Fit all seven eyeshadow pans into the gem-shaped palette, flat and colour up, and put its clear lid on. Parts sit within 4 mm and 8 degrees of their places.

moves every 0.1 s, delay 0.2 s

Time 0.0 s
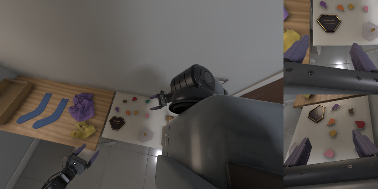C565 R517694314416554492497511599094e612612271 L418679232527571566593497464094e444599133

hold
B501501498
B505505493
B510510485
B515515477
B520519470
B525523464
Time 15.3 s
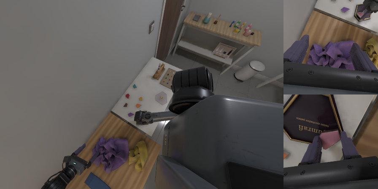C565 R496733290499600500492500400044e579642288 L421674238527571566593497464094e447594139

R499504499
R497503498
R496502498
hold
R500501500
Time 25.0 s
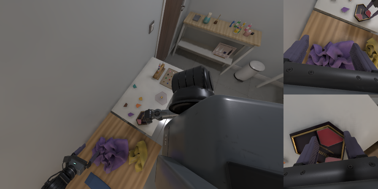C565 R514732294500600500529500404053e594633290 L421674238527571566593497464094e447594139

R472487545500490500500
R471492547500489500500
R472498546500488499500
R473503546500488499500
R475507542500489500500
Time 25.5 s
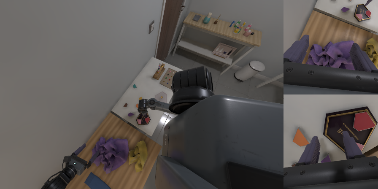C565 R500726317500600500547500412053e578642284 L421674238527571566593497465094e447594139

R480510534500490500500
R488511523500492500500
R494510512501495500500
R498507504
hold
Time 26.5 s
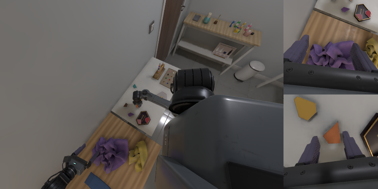C565 R491732333500600500562500421053e564648293 L421674238527571566593497464094e447594139

R501510499
R500508499
R500506500
R500504500
R500502500
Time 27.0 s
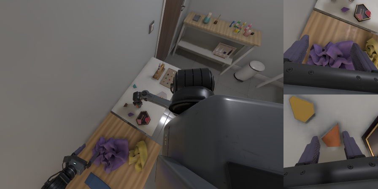C565 R491736332500600500561500421053e564648296 L421674238527571566593497464094e447594139

hold
hold
R500500500500500500483
hold
hold
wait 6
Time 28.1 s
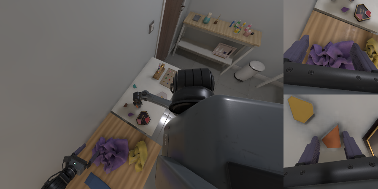C565 R491737332500600500561500421041e564648296 L421674238527571566593497464094e447594139

hold
R500500500500500500494
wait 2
R500494500
R501487498500498500500
R506482491500489500500
R511479484500479500500e515495487
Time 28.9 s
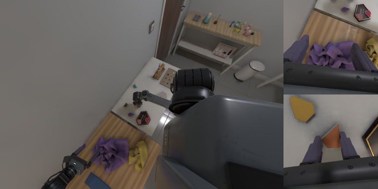C565 R491734332500600500562500422041e565647295 L421674238527571566593497464094e447594139

R517483478500472499500
R519489474500467500500
R520494473500465500500
R520498472499465500500
R519502472499465500500
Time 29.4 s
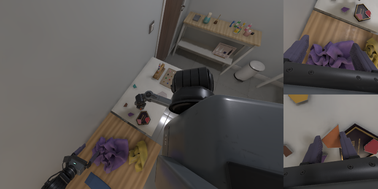C565 R500726320500600501594501466041e578642296 L421675238527570566593497464094e447594139

R519505473499465500500
R517509477499466500500
R512512483500470500500e502488538
R507511491500478500500
R503508496499487500500
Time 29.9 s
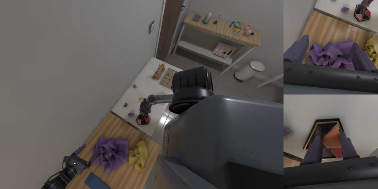C565 R509730307500600500596500529041e586634317 L421675238527570566593497464094e447594139

R501504499499494500500
hold
hold
hold
R499501500
R499502499501500500500
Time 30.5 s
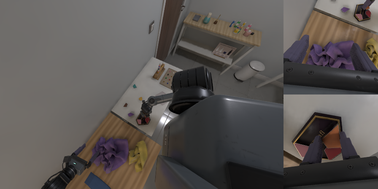C565 R510732306500600499591500541041e585633321 L421675238527571566593497464094e447594139

R499503499
R499504500
R500503500
R500502499
R501502499
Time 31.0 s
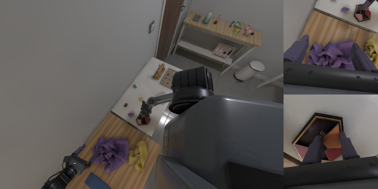C565 R510734305500600500591500541041e584634322 L421675238527571566593497464094e447594139

R500503500
R501503501
R502502501
R502502500
R501502500
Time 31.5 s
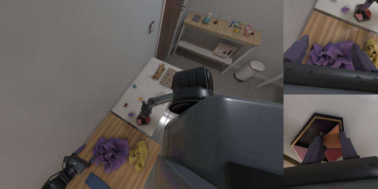C565 R510735305500600500591500541041e584634322 L421675238527571566593497464094e447594139

hold
hold
R500500500500500500510
R500500500500500500504
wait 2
R500499500
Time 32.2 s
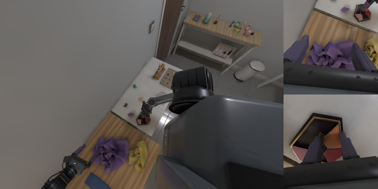C565 R511735305500600500591500541051e584634322 L421675238527571566593497464094e447594139

R501491502
R500482508500502500515
R495480524500508500500
R488482541500513500500
R485487551500517500500e487516479
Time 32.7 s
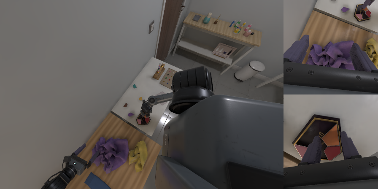C565 R509728313499600500594501534045e586633320 L421675238527571566593497464094e447594139

R484491554500519500500
R484495553500519500500
R482496554500519500500
R482498555500519499500
R481499556500519499500e462508516
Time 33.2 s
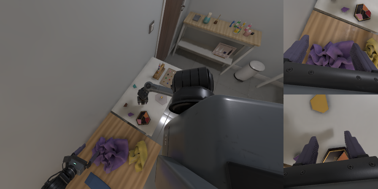C565 R500724342499600500600501498060e573641315 L421674238527571566593497465094e447594139

R480501557501519500500e462504519
R479503556501519500500
R479505556501519500500
R479506556500519500500
R481509549500518500500
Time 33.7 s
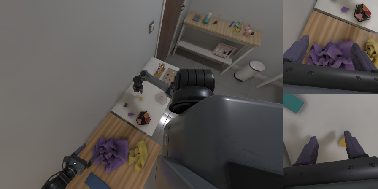C565 R488726374500600500592500462060e552643328 L421674238527571566593497465094e447594139

R483512540501517500500
R489512525501512499500
R493510513501507500500
R497507506501503500500
hold
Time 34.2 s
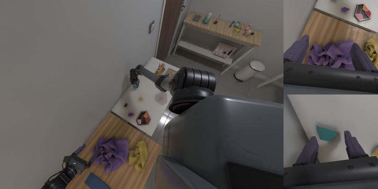C565 R481731389500600499581500442060e537637339 L421674238527571566593497465094e447594139

hold
hold
hold
hold
R499505499
R500509498
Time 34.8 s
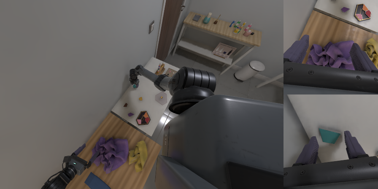C565 R481732389500600500581500442060e537637339 L421674238527571566593497464094e447594139

R500509499
R500508500
R500506500
R500503500
hold
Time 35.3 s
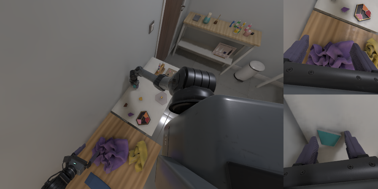C565 R481736389500600500581500442060e535637339 L421674238527571566593497464094e447594139

hold
R500500501500500500483
R500501500
hold
hold
hold
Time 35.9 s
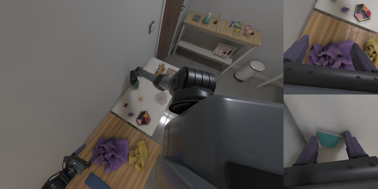C565 R481737389500600500581500441060e534636339 L421674238527571566593497464094e447594139

hold
hold
R500500500500500500494
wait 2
R502490496
R505480488500503500500
R511477470500513500500e527520466
R515478451499522500500e528527444
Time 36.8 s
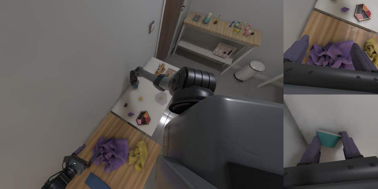C565 R481734388500600500581500441049e539638337 L421674238527571566593497464094e447594139

R519484440499528500500e524525433
R519488439500531499500e520519430
R518492439500533499500e520512431
R516495438499533500500e524504436
R516497438499532500500e530496445
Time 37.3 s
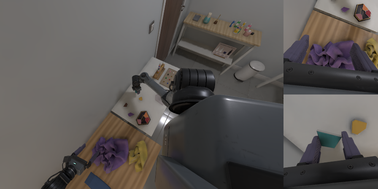C565 R491723357500600501539501408049e552650302 L421675238527571565593497464094e447594139

R515498439500532500500e538490456
R514500440500532500500
R513501441500532500500
R511503442500531500500
R510505442500531500500
